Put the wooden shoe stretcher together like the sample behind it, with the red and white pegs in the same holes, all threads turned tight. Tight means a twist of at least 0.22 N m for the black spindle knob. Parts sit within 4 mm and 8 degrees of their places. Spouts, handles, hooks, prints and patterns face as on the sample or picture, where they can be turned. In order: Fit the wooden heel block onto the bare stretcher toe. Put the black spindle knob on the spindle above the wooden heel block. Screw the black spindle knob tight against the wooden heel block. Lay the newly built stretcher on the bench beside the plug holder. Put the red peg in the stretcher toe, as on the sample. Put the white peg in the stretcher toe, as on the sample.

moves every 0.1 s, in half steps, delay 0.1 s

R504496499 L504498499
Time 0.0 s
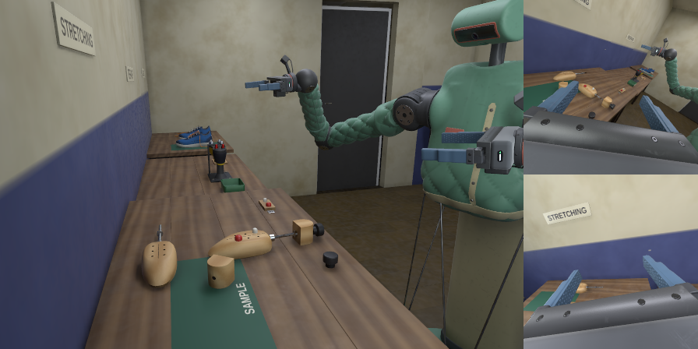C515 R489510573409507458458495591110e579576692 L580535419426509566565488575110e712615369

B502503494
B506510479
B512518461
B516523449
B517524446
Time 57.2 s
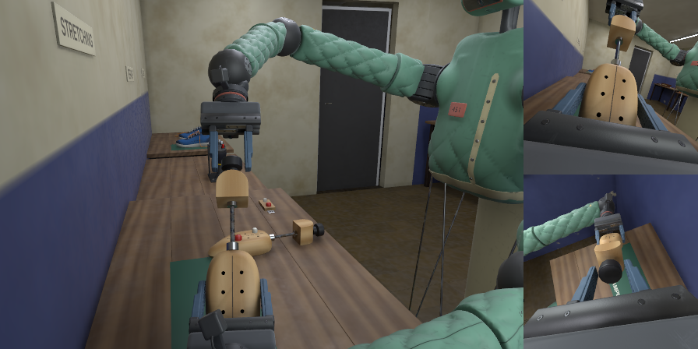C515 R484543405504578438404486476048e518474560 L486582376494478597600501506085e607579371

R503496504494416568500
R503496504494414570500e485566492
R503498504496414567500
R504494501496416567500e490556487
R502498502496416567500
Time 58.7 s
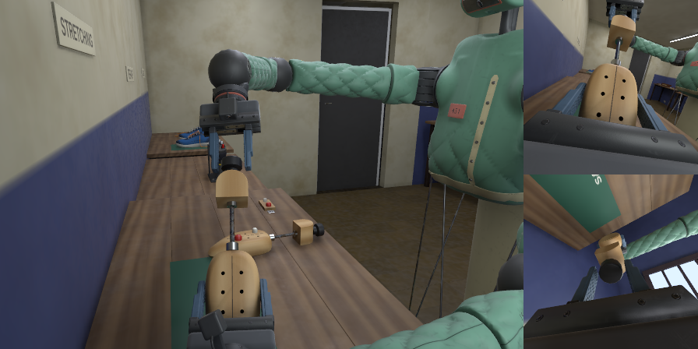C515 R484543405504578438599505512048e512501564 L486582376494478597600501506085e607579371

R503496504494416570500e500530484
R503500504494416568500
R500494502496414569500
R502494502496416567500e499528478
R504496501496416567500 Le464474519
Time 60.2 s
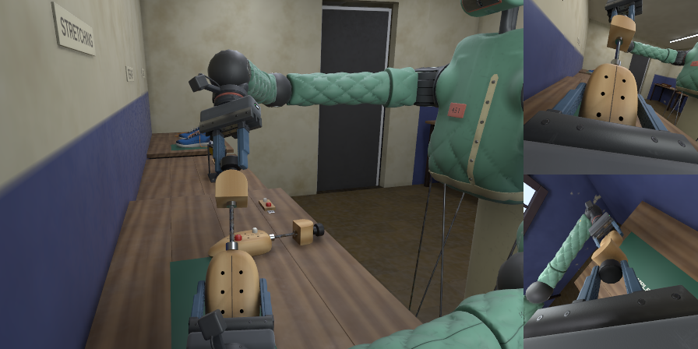C515 R484543405504578438408528529036e512512563 L485582376494478597600501507085e607579371

R503496504500500500490
R501496504
hold
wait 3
R503494504
hold
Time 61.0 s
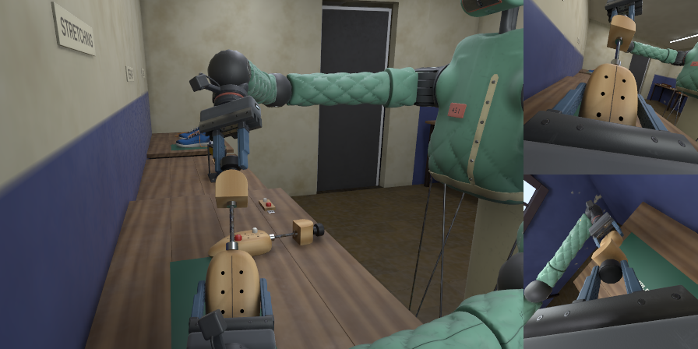C515 R484543405504578438408528529036e512512563 L486582376494478597600501506085e607579371

hold
R503496504500536472500
R503496504502570445500e500500484
R501494504504584433500
R501494504504586433500
R503496504504586433500e502500486
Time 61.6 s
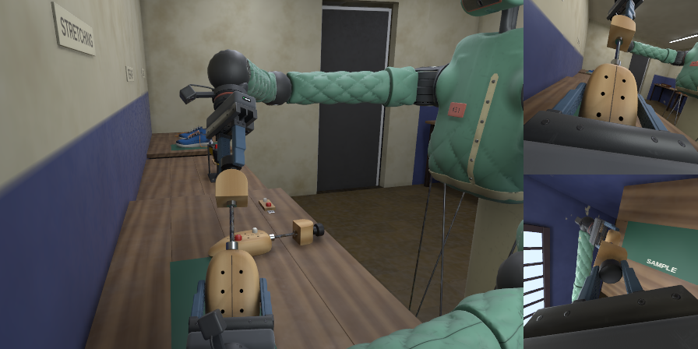C515 R484543405505577437457559569036e512510563 L486582376494478597600501506085e607579371

R501496506506586432500 Le466480517
R501496504506586432500
R501494504508586432500
R503498506508586430500e501494480
R503496506506584430500 Le464478517
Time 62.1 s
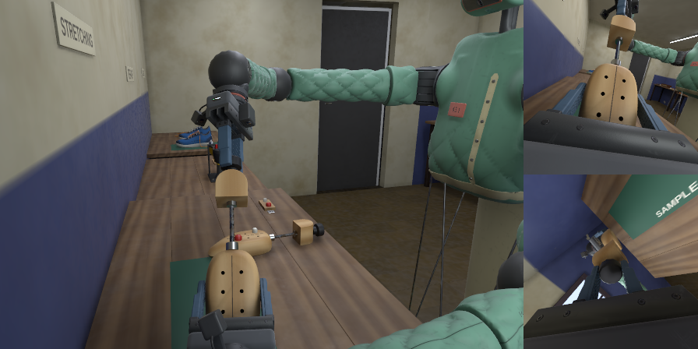C515 R484543405504577437553552567036e512506564 L486582376494478597600501506085e606578372

R503496506506586430500e501488478
R503500504508586430500 Le468494515
R502488502506586430500e503482477
R505500505506586428500e504490483
R501492504504586431500
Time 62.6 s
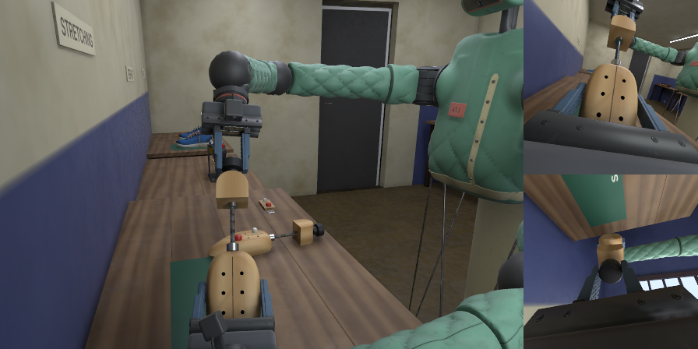C515 R484543405504578437600497502036e513499564 L486582376494478597600501506085e607579371

R503496506504586431500
R501496506504586431500e501490482
R501496506504586433500
R501496504506586432500
R503498504506588432500e505480479
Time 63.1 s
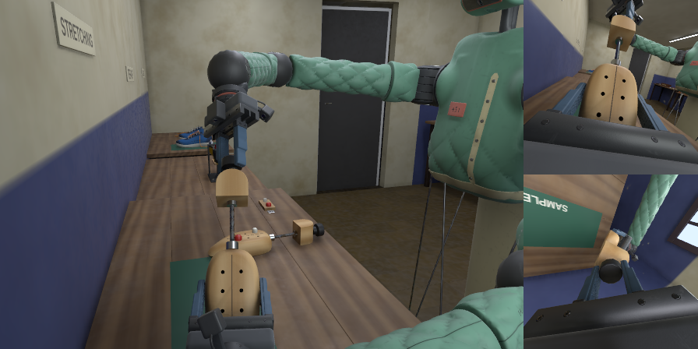C515 R484543405505577437553444436036e513494564 L486582376494478597600501506085e606579371

R501496504507586434500
R501494504508586432500e506474475
R501496506508586432500
R501496506508588430500
R503498506508588430500e508474473
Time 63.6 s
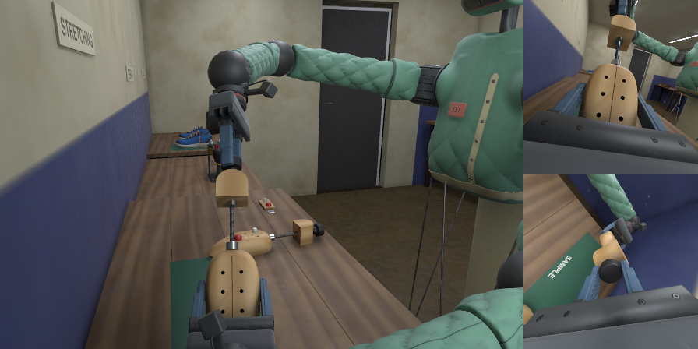C515 R484543405504577437457444429036e515484563 L486582376494478597600501506085e607579371

R503496506506586430500
R505496503506586430500e509472468
R503496504506586430500
R503494504506584432500
R501496506505580435512e509478468
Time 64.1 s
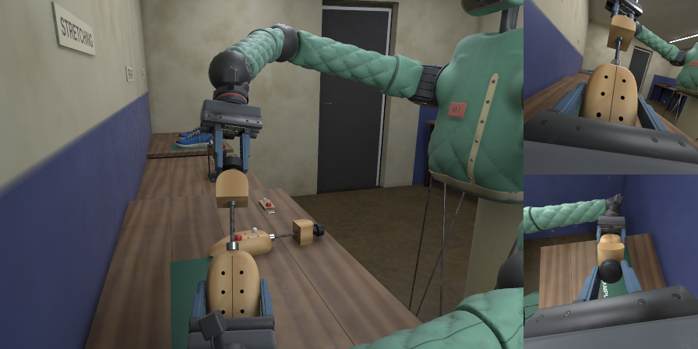C515 R484543405504578437401497489036e518472560 L486582376494478597600501506085e607579371

R501496506502550461500
R503494504502520486500
hold
hold
hold
R503496504498464529500
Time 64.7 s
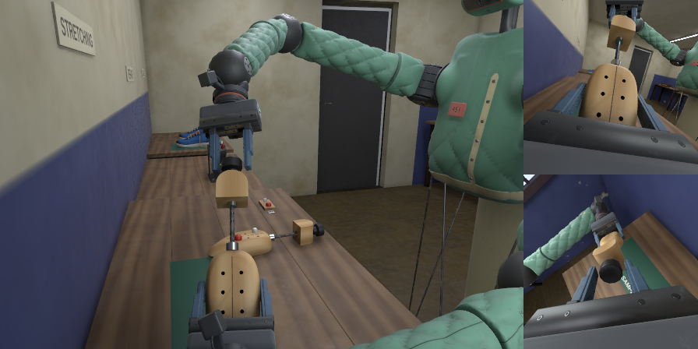C515 R484543405504578438402514512048e520467558 L486582376494478597600501506085e607579371

R503496504496430557500
R501498504494416570500e477576497
R500496502496416567500
R503496504496414569500e484566490
R502496502496414567500
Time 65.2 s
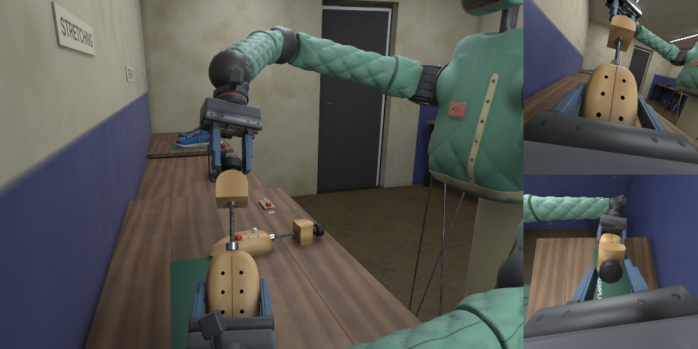C515 R484543405504578438419465452048e516479562 L485582376494478597600501506085e607579371

R502496502494414570500e488560490
R503498504494414570500
R503494504496414569500
R503498504496414569500e492554485
R502496502496416567500
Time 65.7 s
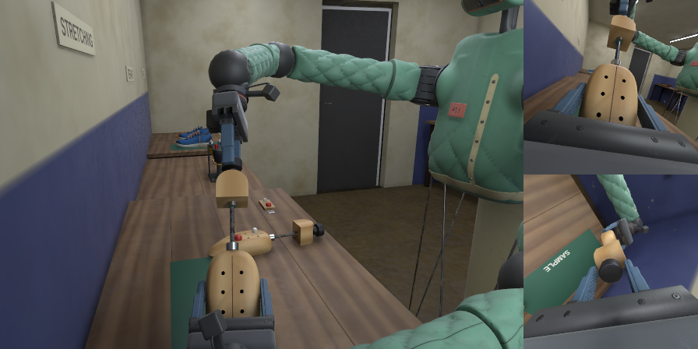C515 R484543405504578438507438422048e514490563 L486582376494478597600501506085e607579371

R503496504496414569500
R503496504496416567500e496546484
R501496504496414567500
R502496502496414569500e497542480
R502498502494414570500
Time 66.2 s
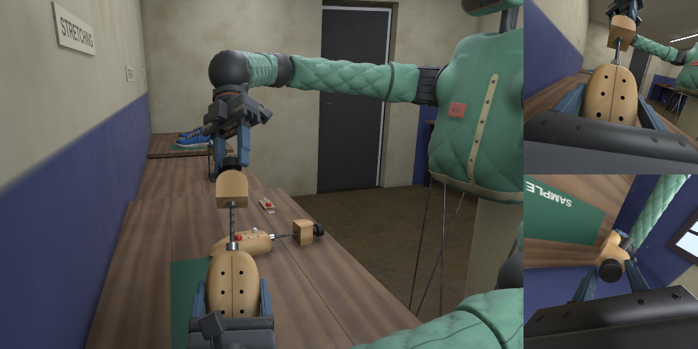C515 R484543405504578438588467465048e513498564 L486582376494478597600501506085e607579371

R502494502494414570500e497540482
R503496504496416567500
R503494504496416569500e499534478
R503500504496414569500e501532480
R502496502496414569500 Le466486517
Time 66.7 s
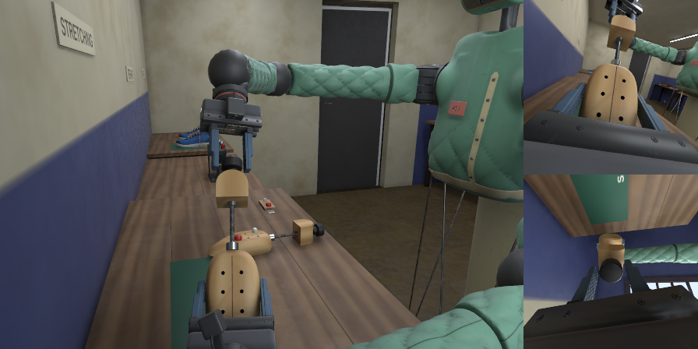C515 R484543405504578438587528540048e512504564 L486582376494478597600501506085e607580371

R502496502496416569500
R503492504494416568500
R503500506496414567500
R501496504496416567500e501530482
R502496502496416567500
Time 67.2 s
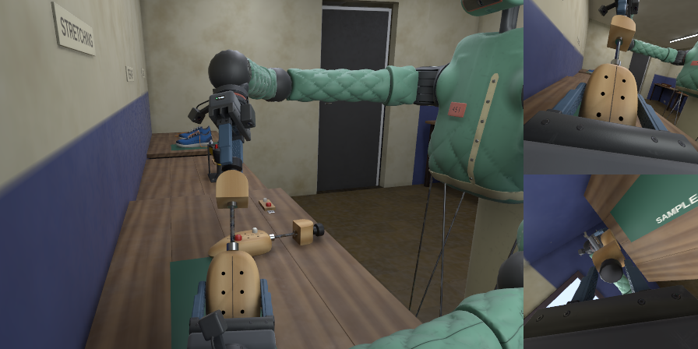C515 R484543405504578438505562578048e512508563 L486582376494478597600501506085e607579371

R502496502496416569500e499524482
R502496502496416567500
R503496504494414568500e502526484
R503498504495420565460
R501496504497446545460
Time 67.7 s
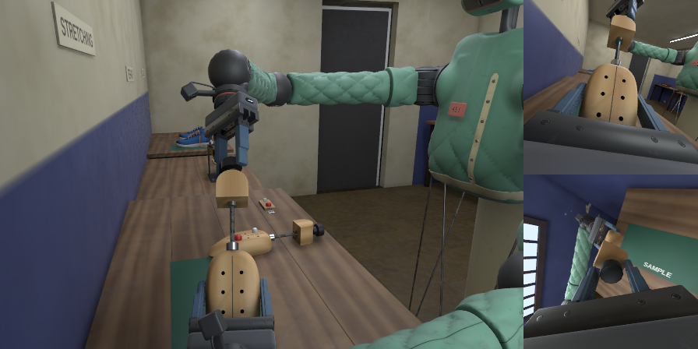C515 R484543405504578437420540544048e512512563 L486582376494478597600501506085e607579371

R503496504499476518460
R501496504499494504460
R503494504500500500490
R503494504500500500490
R503496504500500500490
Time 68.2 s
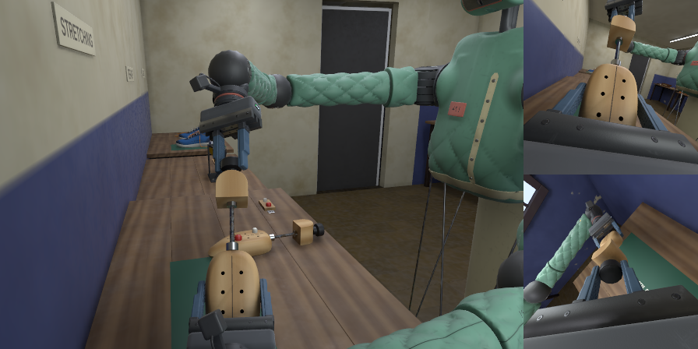C515 R484543405504578438408528529036e512512563 L486582376494478597600501506085e607579371

R503496504
hold
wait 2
R503496504500532474500e499502482
R503496504502566447500 Le466484517
R500494502505580437500
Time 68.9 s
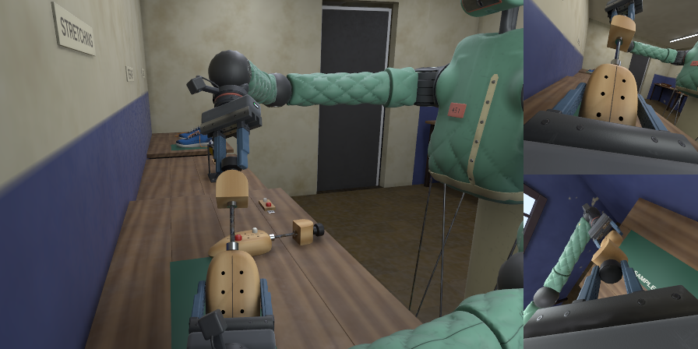C515 R484543405504578437424543549036e512511563 L486582376494478597600501506085e607580371

R501492504505580437500
R503500504505580437500
R501498504505584435500
R501496504505582437500e502494484
R501496504507580436500
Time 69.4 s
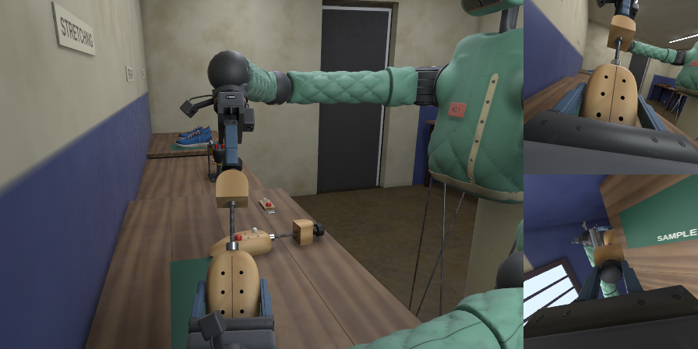C515 R484543405504577437509563577036e512509564 L485582376494478597600501506085e607579371

R503496504507580436500e501490480
R503496504507582434500 Le464474519
R503496506507582434500e501494480
R503502506507580434500e503496479 Le468492517
R501492504505580435500
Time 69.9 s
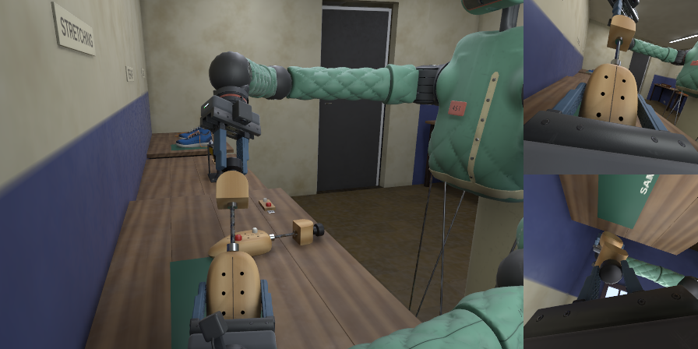C515 R484542405504578437586529541036e512503564 L485581376494478597600501506085e606578371

R503500504505580435500e503496481
R502490502505580435500 Le464478517
R503496504505580437500
R503494504503580437500
R501500506505582435500
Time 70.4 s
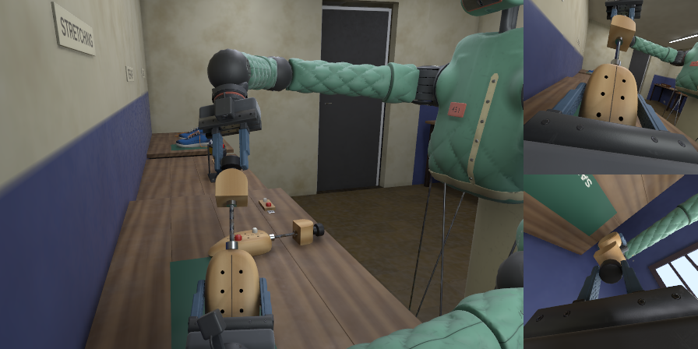C515 R484543405505578437592472472036e513498564 L486582376494478597600501506085e606579371

R499496504505584435500e503488481
R500494502505584437500
R502494502505584435500
R503494504505578437500e503488479
R503496504502550459500
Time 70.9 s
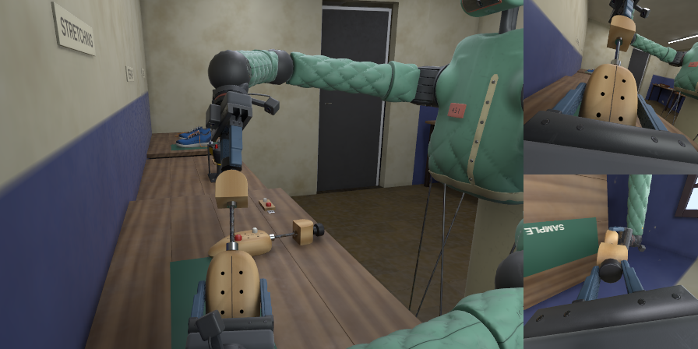C515 R484543405504578438523438425037e514491563 L486582376495478597600500505085e606579371

hold
R503498504499506496500
hold
hold
hold
R503494504502536471500
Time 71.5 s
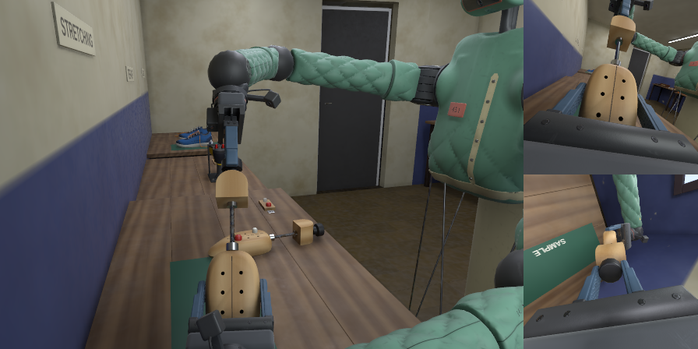C515 R484543405504578437512437423036e514490563 L486582376495478597600501505085e606579371

R503494504504566447500
R503494504502554457490
R503496504499522482490 L503494504501494504500
R501496504499506496490
hold
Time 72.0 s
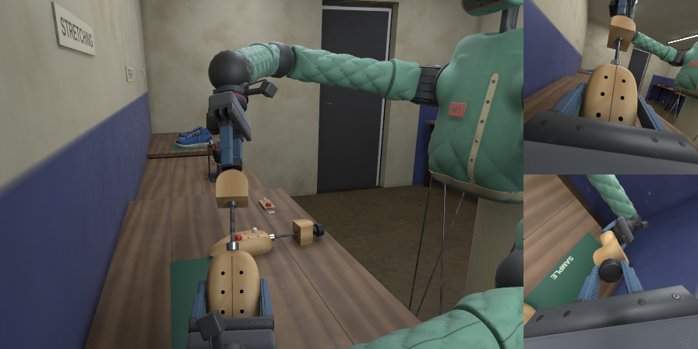C515 R484543405504578437472441424036e514487563 L486582376494478597600501506085e607579371

hold
hold
hold
R503496504500502500514
hold
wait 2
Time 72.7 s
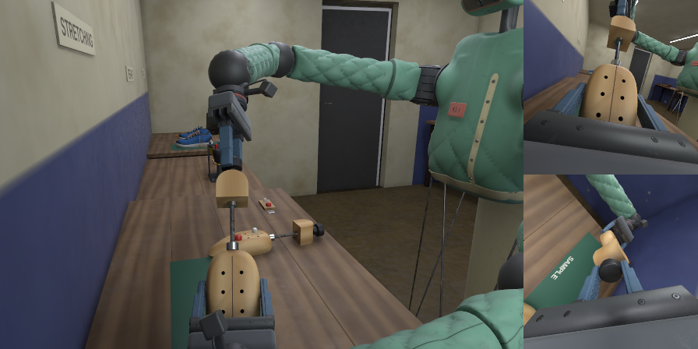C515 R484543405504578437472441425048e514487563 L486582376493478597600502507085e607580371

hold
hold
R503492506
R502486512e498512488
R507470517e499502496
R517454520e502490502 L503494506500500500500
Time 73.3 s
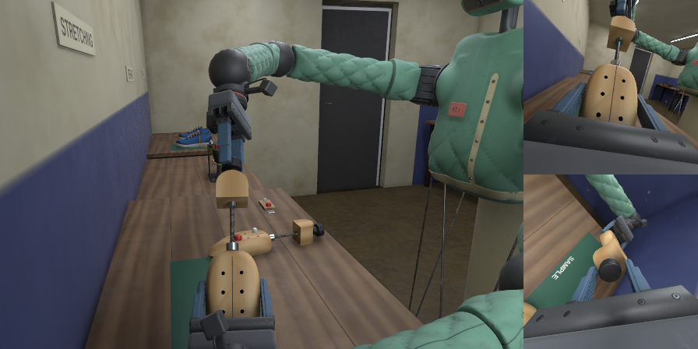C515 R484541406503578438471441425050e515485565 L486582376493478597600502507085e607579371

R529444518e504482499 L501492518498500500500
R536442511e503486495 L499490535496498501500
R535450503e502490488 L497488559494498499500
R526468500e499502482 L492488584490498497500
R516482500e499508480 L489484603486498498500
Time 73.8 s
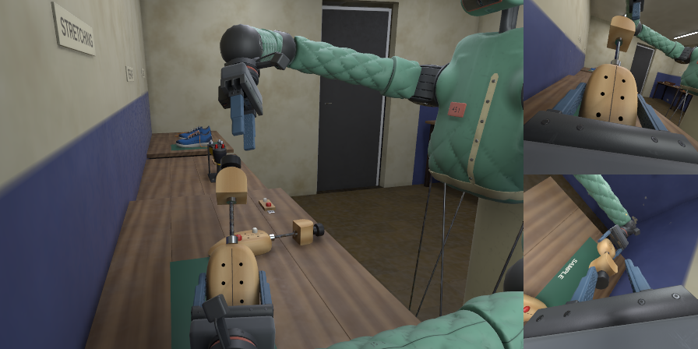C515 R491529409503578437471441425050e516477568 L485581385492483598600501508085e611583371

Re497516480 L488484613486498500500
L487484615486498500500
L487484619486498498500
L489482617484498498500
L489482617484500498500
